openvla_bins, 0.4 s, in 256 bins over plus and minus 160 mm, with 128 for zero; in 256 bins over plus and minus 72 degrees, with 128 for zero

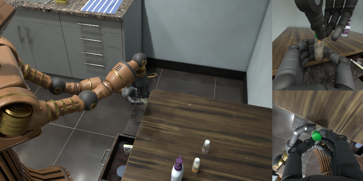R 34 25 1565, 7 78 63, 24 60 -77, 8, tips 0 -15 144, 23 12 146, 0 11 146, -23 0 144. L 43 60 1608, 80 39 -45, -60 53 -60, 19, tips 0 23 144, 23 -14 147, 0 -14 146, -23 -12 147. Camera 1931, -1 -74 -67

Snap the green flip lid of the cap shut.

129 124 133 128 173 169 0 128 128 128 128 128 128 128 128 128 128 128 128 128 128 128 128 128 128 9 128 128 128 128 128 128 128 128 128 128 128 128
